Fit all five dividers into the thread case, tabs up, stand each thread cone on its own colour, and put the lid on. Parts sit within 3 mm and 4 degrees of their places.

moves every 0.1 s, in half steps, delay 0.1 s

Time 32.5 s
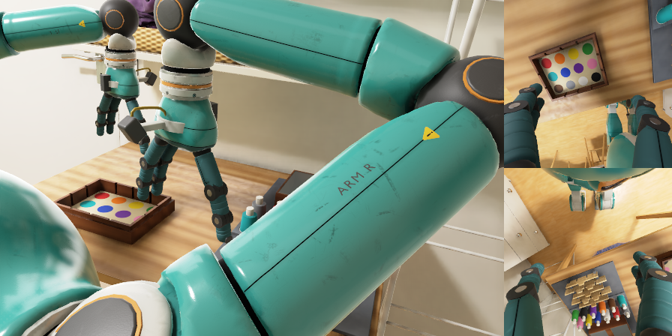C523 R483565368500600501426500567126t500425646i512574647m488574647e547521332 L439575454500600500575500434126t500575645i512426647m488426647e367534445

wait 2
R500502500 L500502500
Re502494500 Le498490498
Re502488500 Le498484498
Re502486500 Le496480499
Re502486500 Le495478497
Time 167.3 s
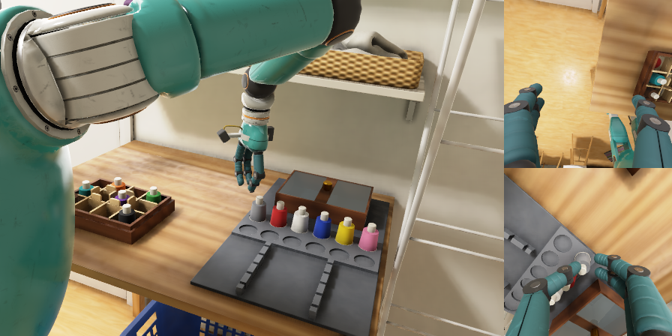C523 R508600468498600503459496591019t500481645i512517647m488517647e527504404 L355575488500600500596500473126t500575645i512426647m488426647e299494445

R520522501
R508510501
R502502500
hold
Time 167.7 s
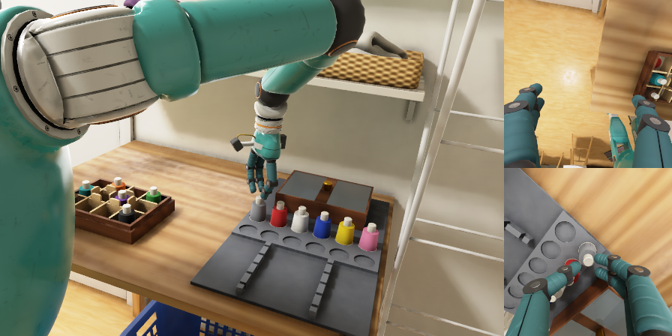C523 R514603468498600503459497591019t500481645i512517647m488517647e528507403 L355575488500600500596500473126t500575645i512426647m488426647e299494445

hold
hold
R500514498
R500526498
R500528498
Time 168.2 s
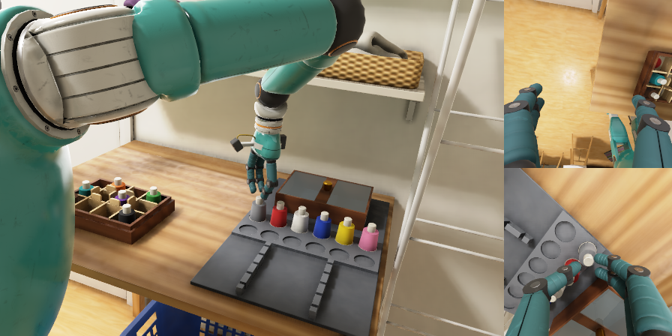C523 R514604468499600503459497591019t500481645i512517647m488517647e528508403 L355575488500600500596500473126t500575645i512426647m488426647e299494445

R498520500
hold
R500502500
hold
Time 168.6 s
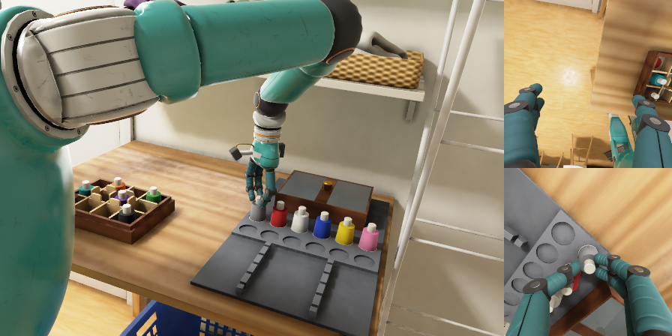C523 R513608467499600503459496591019t500481645i512517646m488517646e528510404 L355575488500600500596500473126t500575645i512426647m488426647e299494445

Ri500501500
Rt500504500i500496500m500497500
Rt500505500m500496500
Ri500496500m500496500
Rt500500501i500495500m500496500
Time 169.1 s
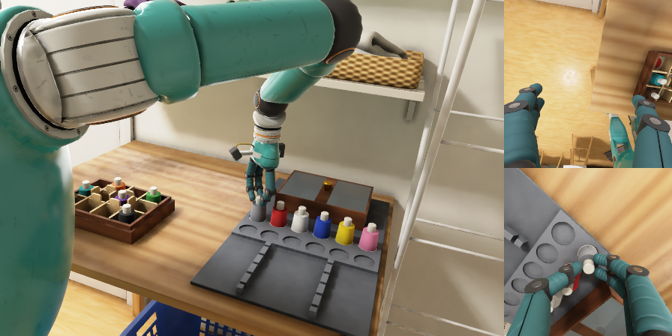C523 R513608467499600503459496591014t500484645i512515646m488515646e528510404 L355575488500600500596500473126t500575645i512426647m488426647e299494445

Rt500499500m500496500
Ri500496500m500496500
Ri500495500m500501500
hold
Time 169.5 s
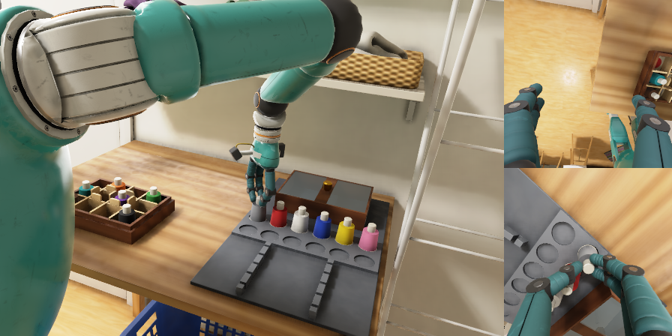C523 R513608467499600503459496591010t500484646i512510646m488512647e528510404 L355575488500600500596500473126t500575645i512426647m488426647e299494445

Rt500502500i500499500m500499500
R502504500t500506498i500498499m500495499
Rt500509497i500495498m500493498
Rt500510496i500494497m500493497
R502500500i500494497
R500484500t500510496m500493498
R500464500i500494498
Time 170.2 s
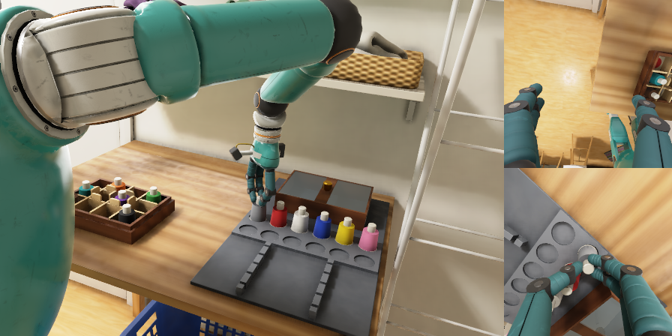C523 R514608467498600503459496591007t500485645i512508646m488511646e528510404 L355575488500600500596500473126t500575645i512426647m488426647e299494445

R496442501e500464488
R490432498
R465430497
R438442493
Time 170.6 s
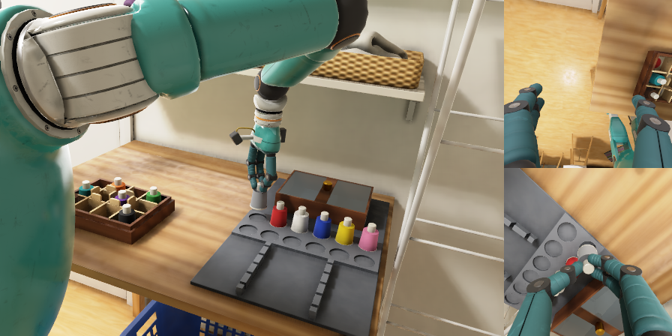C523 R513597467499600504459496591007t500485645i512508646m488511646e528504401 L355575489500600500596500473126t500575645i512426647m488426647e299493445

R416462491
R401484487e475478524
R395498486e469480533
R395500488e465484536
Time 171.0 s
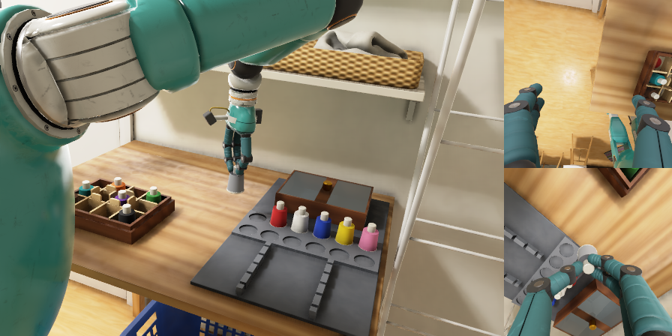C523 R496589465499600503459497591007t500485645i512508646m488511646e525498403 L355575488500600500596500473126t500575645i512426647m488426647e299494445

R395500488e459486539
R395498488e458488539
R397502486e452490542
R397502486e448492543
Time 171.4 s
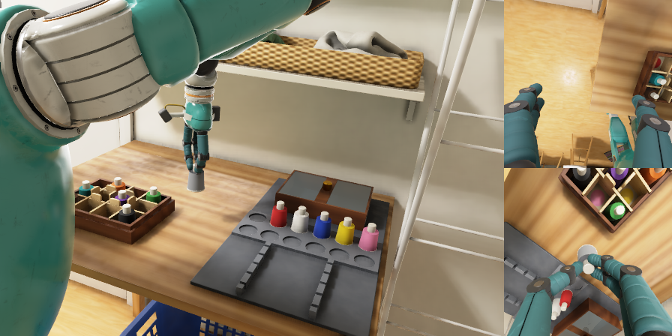C523 R473589463499600503459496591007t500485645i512508646m488511647e516494411 L355575488500600500596500473126t500575645i512426647m488426647e299493445

R397498488e444492541
R395500488e438496542
R397500488e432496541
R397500488e429498539
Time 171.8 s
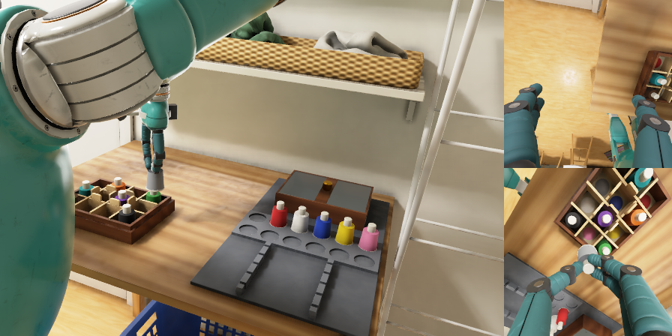C523 R451589460499600503459497591007t500485645i512508646m488511647e504493421 L355575488500600500596500473126t500575645i512426647m488426647e299493445

R401500489e429500535
R407502488e430502529
R420500490e437502522
R434504492e448506518
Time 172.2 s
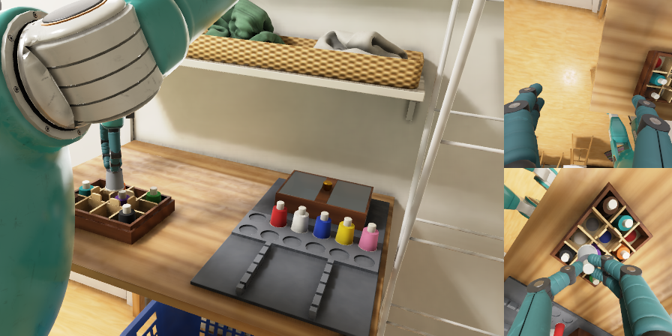C523 R429589457499600503459497591007t500485645i512508646m488511647e488493428 L355575489500600500596500473126t500575645i512426647m488426647e299494445

R452514493e462510514
R471514496
R488508500
hold
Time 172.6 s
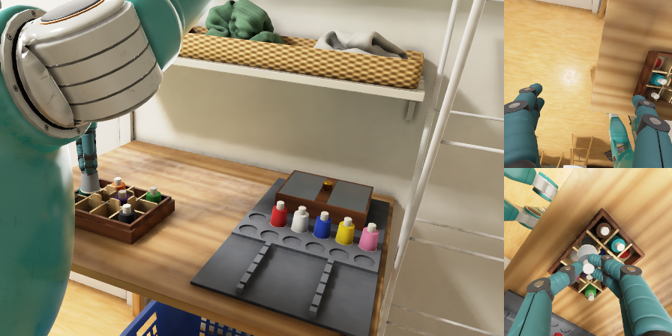C523 R418591456499600503459497591007t500485645i512508646m488511647e479494431 L355575489500600500596500473126t500575645i512426647m488426647e299493445

hold
R500500500
hold
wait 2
R498512500m500492497
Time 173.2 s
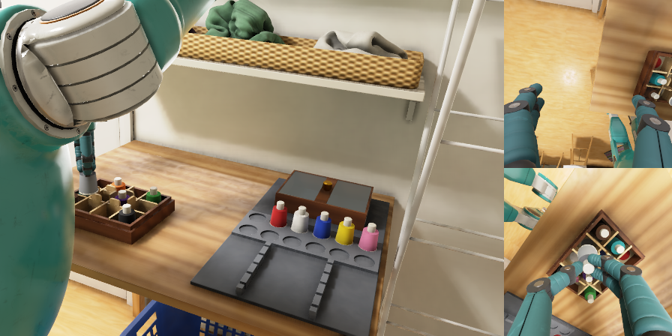C523 R418592456499600503459496591007t500485645i512508646m488511647e478495432 L355575488500600500596500473126t500575645i512426647m488426647e299493445

R496524501502502498500
R496540499
R498552498502500500500
R502558500
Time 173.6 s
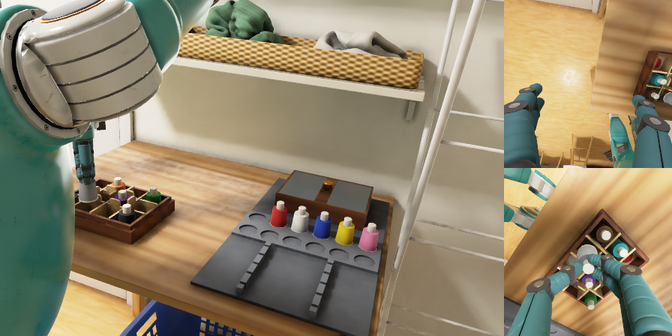C523 R417598456500600504460496591007t500485645i512508646m488510646e476497433 L355575488500600500596500473126t500575645i512426647m488426647e299493445

R502552500
R500538500e487520506
R500524498
R498510500
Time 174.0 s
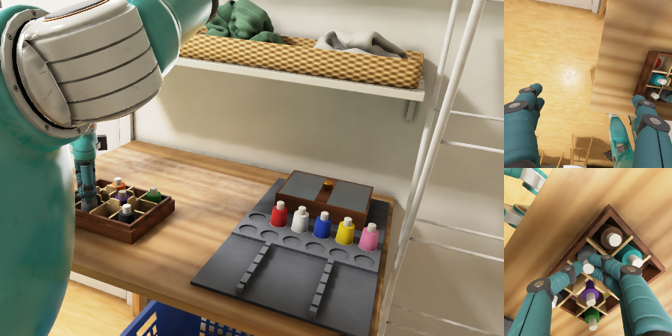C523 R417608456500600504460496591007t500485645i512508646m488510646e474504435 L355575489500600500596500473126t500575645i512426647m488426647e299493445

R500504500
hold
hold
Rt500507497i500496498m500494497
Rt500502499i500499499m500498499
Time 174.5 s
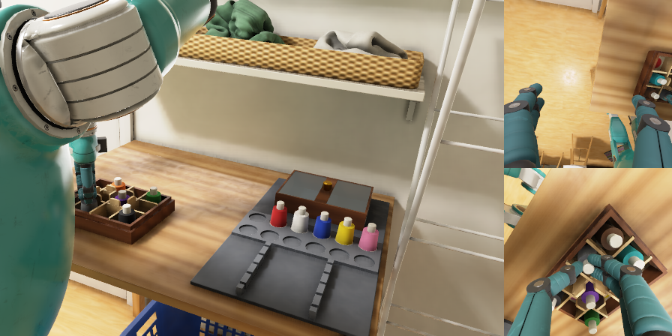C523 R417609456499600504460496591007t500485645i512508646m488510646e474505435 L355575488500600500596500473126t500575645i512426647m488426647e299493445

Rt500499500i500501500m500501500
Rt500498500i500502500m500502500
Rt500497500i500503500m500503500
Rt500496500i500504500m500504500
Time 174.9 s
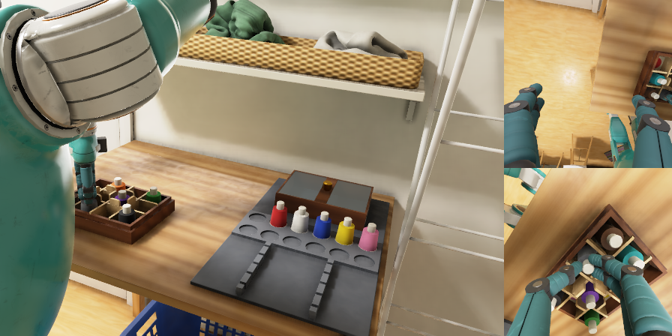C523 R417609456499600504460496591010t500483646i512509646m488512647e474505435 L355575488500600500596500473126t500575645i512426647m488426647e299493445

Rt500497500
Rt500501500i500504500m500504500
R500498500t500501500
R500480500t500501500m500504501
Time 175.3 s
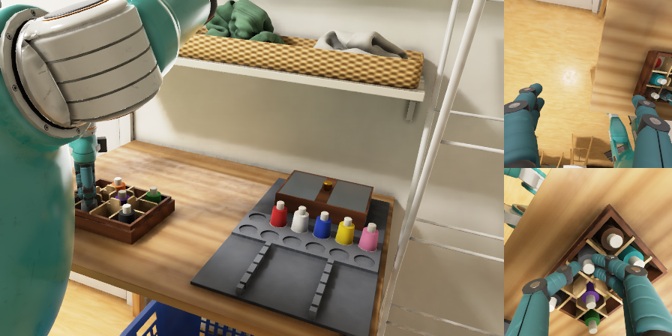C523 R417609456499600504460496591016t500481646i512514646m488515646e474505435 L355575488500600500596500473126t500575645i512426647m488426647e299493445

R504460501m500504501
R529454502i500502500
R555462504i500502500m500501500
R582474505m500499500e569476477
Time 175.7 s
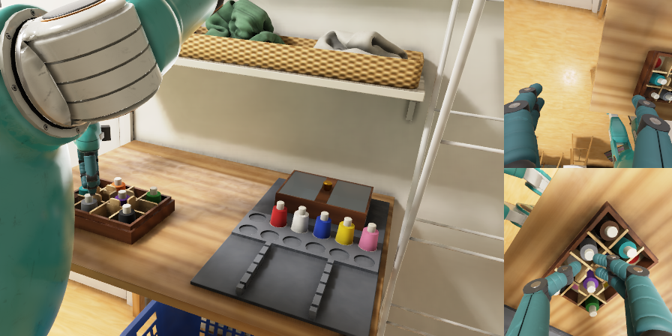C523 R421601456499600505460495591019t500481646i512516646m488518647e477500434 L355575488500600500596500473126t500575645i512426647m488426647e299493445

R598486507e575482472
R606494506i500501501e582488465
R606496506e579494461
R606500506498500500500i500501500e577500460
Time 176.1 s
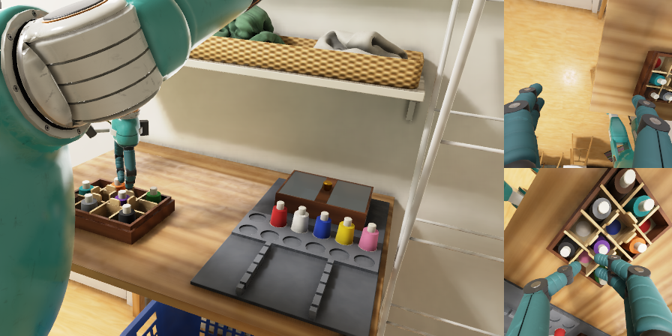C523 R442598457499600505460495591019t500481646i512517647m488517647e494496427 L355575489500600500596500473126t500575645i512426647m488426647e299494445

R606502508e572502458
R606500508e568502455
R606500508e563504452
R606500508e559506450
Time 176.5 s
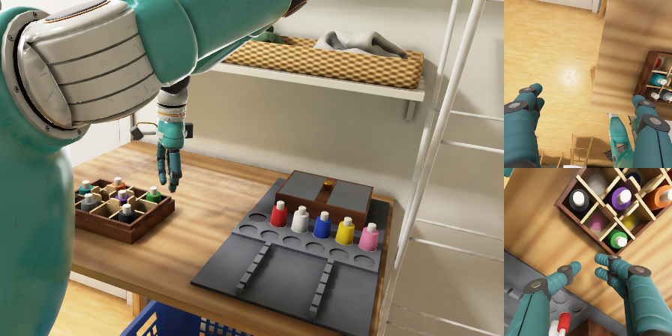C523 R465598459499600504459496591019t500481646i512518646m488517647e510496418 L355575489500600500596500473126t500575645i512426647m488426647e299494445

R606500508e553506451
R606504506e547510454
R607498510500500500500e542508455
R606498508e536510458
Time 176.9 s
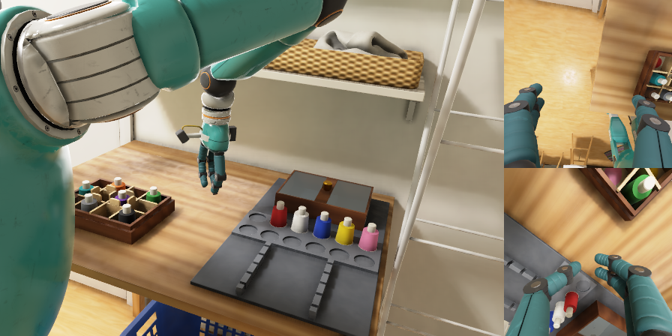C523 R488598460499600504460496591019t500481646i512518646m488517647e522498407 L355575488500600500596500473126t500575645i512426647m488426647e299494445

R608502505e533514463
R604502508e526514470
R600506507
R586506507
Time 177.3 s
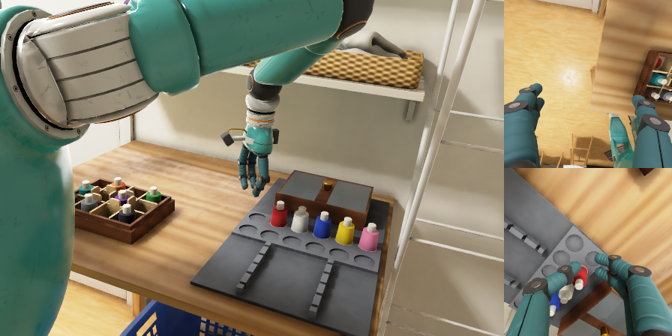C523 R511598462498600503460496591019t500481646i512518646m488517647e529501399 L355575488500600500596500473126t500575645i512426647m488426647e299494445

R572514505
R549520504
R529524502
R512516500
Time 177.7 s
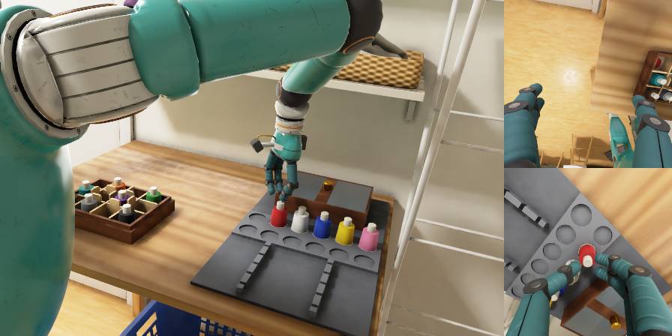C523 R525602463498600503460496591019t500481646i512518646m488517647e532505396 L355575488500600500596500473126t500575645i512426647m488426647e299493445

hold
hold
hold
hold
R500514502
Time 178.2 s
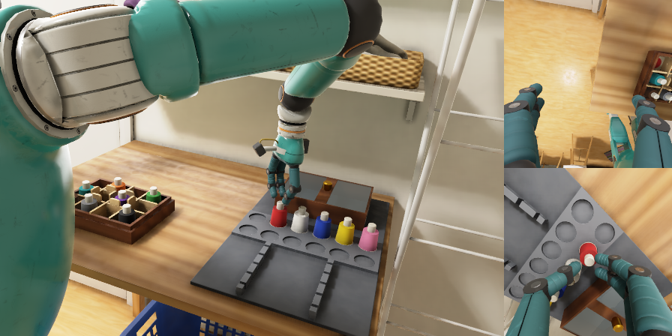C523 R526603463499600504460496591019t500481646i512518646m488517647e532507397 L355575488500600500596500473126t500575645i512426647m488426647e299493445

R500528502
R500528502
R498520500e496506511
R500510500
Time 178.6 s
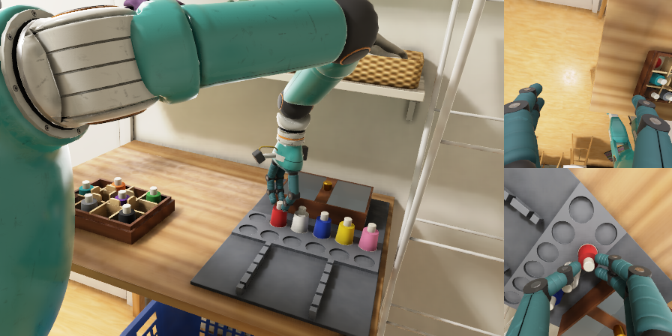C523 R526608463499600504460496591019t500481646i512518646m488517647e531509398 L355575489500600500596500473126t500575645i512426647m488426647e299494445

hold
hold
hold
Rt500504500i500496500m500495500
Rt500505500
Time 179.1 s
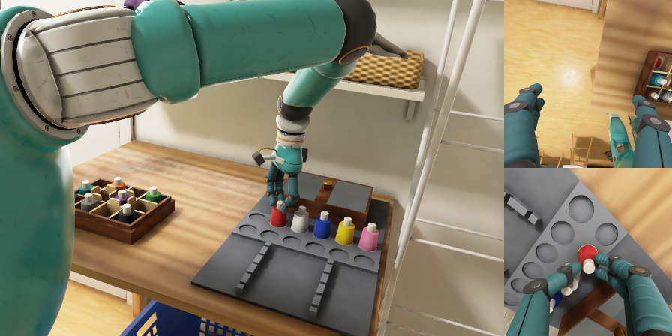C523 R526609463499600504460496591019t500481646i512518646m488517647e531509399 L355575488500600500596500473126t500575645i512426647m488426647e299494445

Rt500505500i500499500m500499500
Rt500501499i500499499m500498499
Rt500504498i500496499m500495498
Rt500508497i500493498m500492497
R500498500t500510496i500492497m500491497
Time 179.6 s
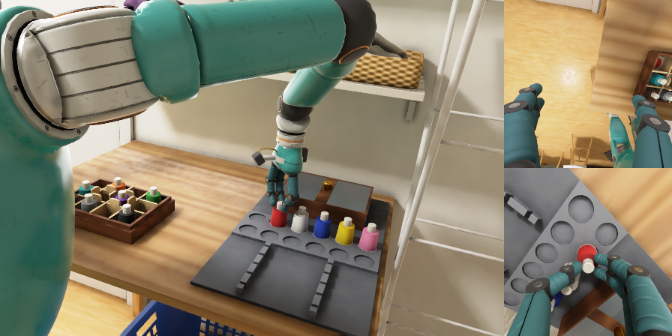C523 R526609463499600504460496591014t500485645i512516647m488515647e531509399 L355575488500600500596500473126t500575645i512426647m488426647e299494445

R500482500
R500462500
R494440501
R484430502
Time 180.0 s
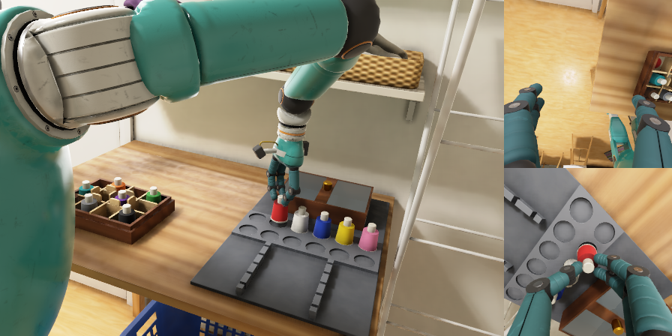C523 R526603463499600504460496591014t500485645i512516647m488515647e531507397 L355575489500600500596500473126t500575645i512426647m488426647e299494445

R461430508e490460500
R431442513498500500500
R408466518
R398490520
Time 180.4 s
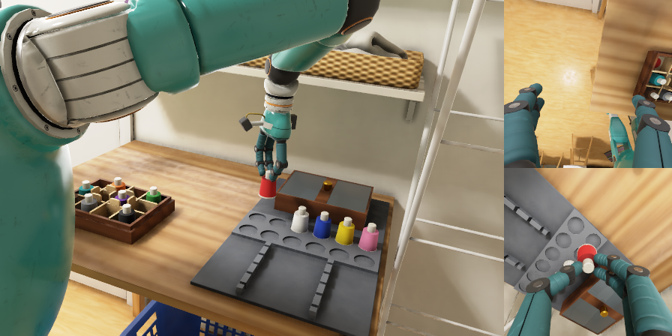C523 R515589465499600503460496591014t500485645i512516647m488515647e530499396 L355575488500600500596500473126t500575645i512426647m488426647e299493445

R394498521e463490548
R392500521e457490551
R392500521e451490552
R394500521e449492550
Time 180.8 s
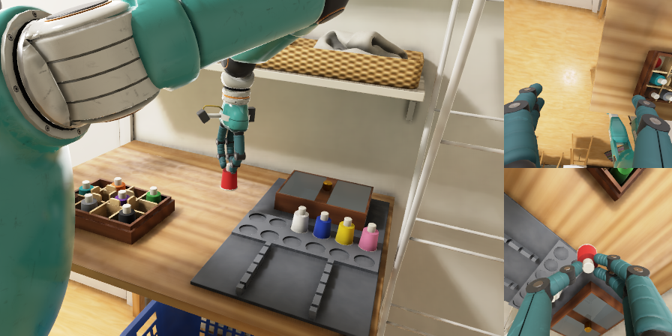C523 R492589469499600503460497591014t500485645i512516647m488515647e522497406 L355575488500600500596500473126t500575645i512426647m488426647e299494445

R394500521e445496551
R394502519e443500549
R394498521e437500548
R394500521e432502547
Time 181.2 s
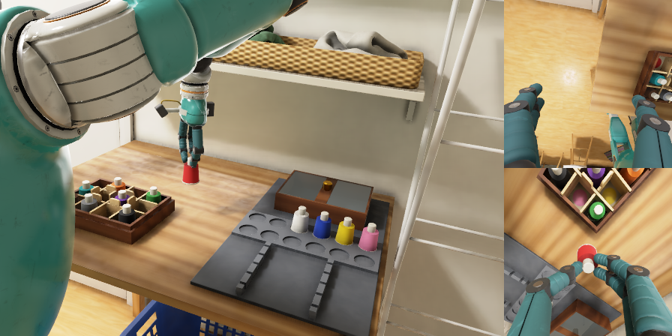C523 R469589474499600503460497591014t500485645i512516647m488515647e510496417 L355575489500600500596500473126t500575645i512426647m488426647e299494445

R394500521e430506543
R392500521e427508540
R392498521e423510536
R394502521i500493498e420514535
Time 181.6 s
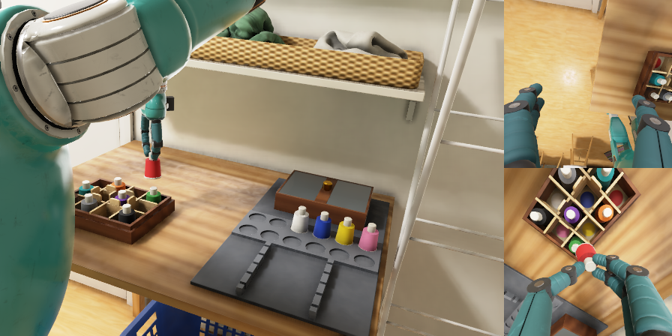C523 R443589479499600503460497591007t500488644i512514645m488512646e490498429 L355575488500600500596500473126t500575645i512426647m488426647e299493445

R400500520t500505499i500495499m500496499e419514529
R404502519t500503499i500497499m500497499e421518525
R416498517i500497499
R431508511t500505498i500496499
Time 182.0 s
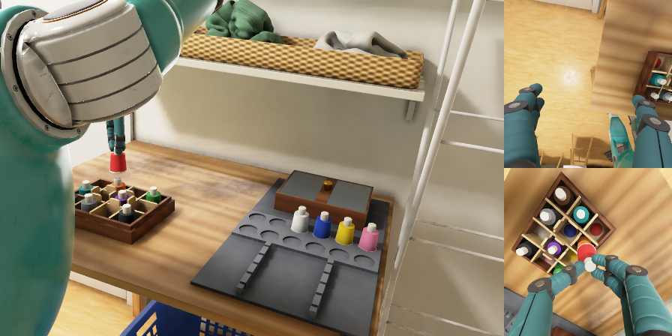C523 R424589482499600503460497591008t500488644i512513646m488512646e477500434 L355575489500600500596500473126t500575645i512426647m488426647e299493445

R453510509
R471514507
R486512504502500500500
hold
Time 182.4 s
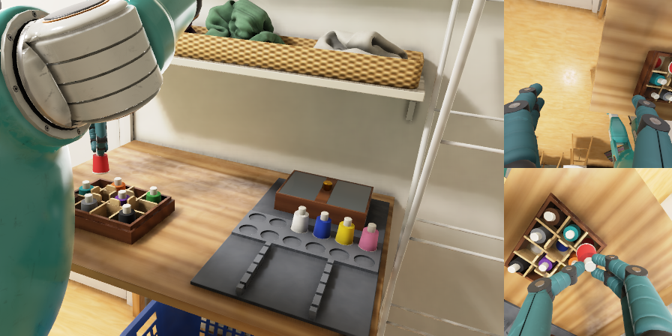C523 R415592484499600503460497591008t500488644i512513646m488512646e467505436 L355575488500600500596500473126t500575645i512426647m488426647e299494445

hold
hold
R500500500
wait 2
R501506496510500502500
R503516491521498505500
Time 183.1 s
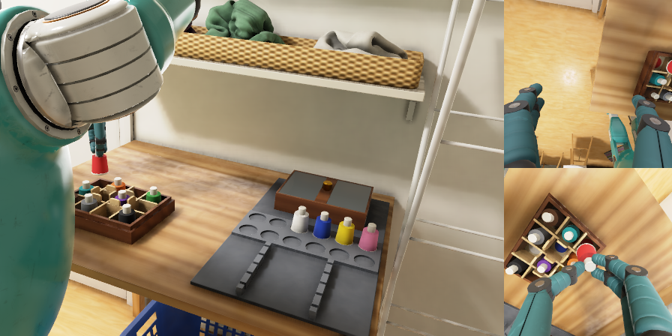C523 R415592484499600504460496591008t500488644i512513646m488512646e468504436 L355575488500600500596500473126t500575645i512426647m488426647e299494445

R503534491515498506500e512490496
R501548496
R498556498
R498552500
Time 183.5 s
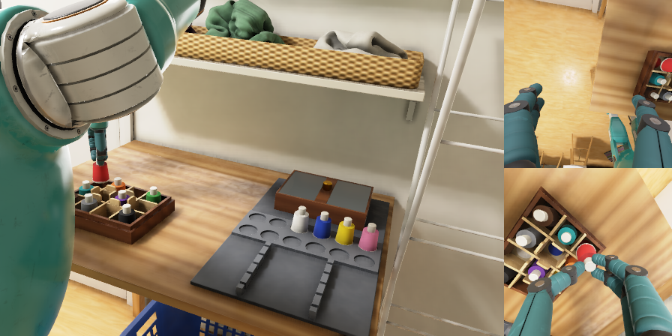C523 R415599483496599513459486590008t500488644i512513646m488512646e469504436 L355575488500600500596500473126t500575645i512426647m488426647e299493445

R500540500
R502524500502500500500
R500512498
hold
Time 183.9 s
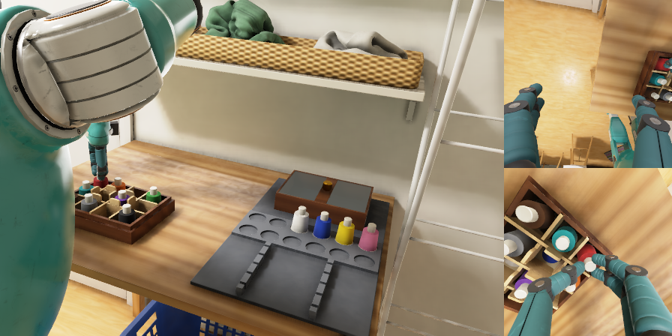C523 R415607483496599513459486590008t500488644i512513646m488512646e468510437 L355575488500600500596500473126t500575645i512426647m488426647e299494445

hold
hold
Rt500502499i500498499m500498499
Rt500499500i500499500m500499500
Rt500498500i500502500m500502500
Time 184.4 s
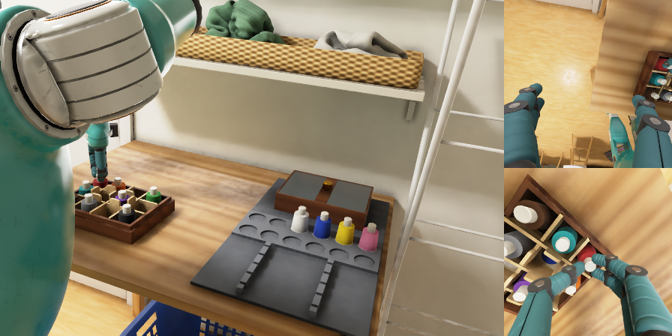C523 R415608483496599514459486590008t500488644i512513646m488512646e467510437 L355575488500600500596500473126t500575645i512426647m488426647e299494445

Rt500498500i500503500m500503500
Rt500498500i500503500m500503500
hold
Ri500501500
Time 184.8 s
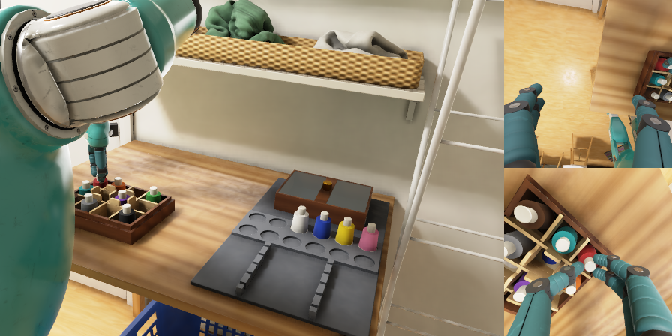C523 R415608483496599514459486590013t500485645i512516646m488514646e467510437 L355575488500600500596500473126t500575645i512426647m488426647e299494445

Rt500499500m500502500
R500488500t500498500
R502468500m500502500
R518456497
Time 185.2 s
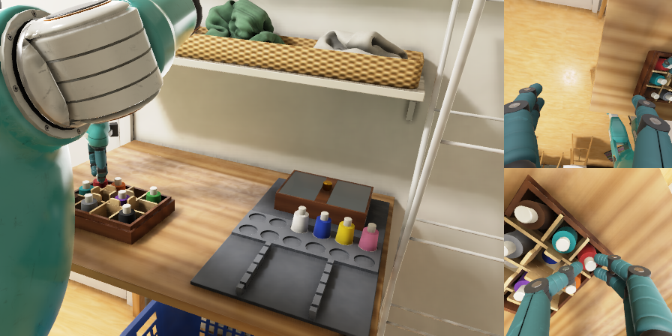C523 R415607483496599514459486590016t500483645i512517646m488516646e468510437 L355575488500600500596500473126t500575645i512426647m488426647e299494445

R547460493e543458487
R576470484498500500500e562462484
R596482481e578468478
R606494477496500499500t500499500e583480475
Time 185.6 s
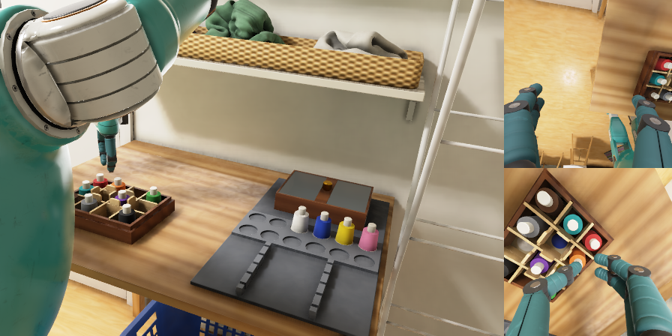C523 R424599481496599514459486590018t500482645i512517646m488517646e476502434 L355575488500600500596500473126t500575645i512426647m488426647e299493445

R608496479e583486471
R608500477496500499500e580490467
R608500479496500499500e577490462
R608502479e574496458
